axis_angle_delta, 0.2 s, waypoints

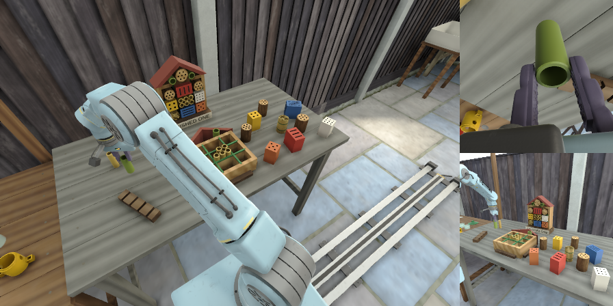R 662 207 116, 0 0 -100, -49 -87 0, 28. Base. Camera 7 143 716, 57 -35 -74, -53 -85 0

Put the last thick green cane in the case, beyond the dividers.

position: -0.3 -2.7 5.7; rotation: 0.00 -0.02 1.00 5.7; gripper: 1.7
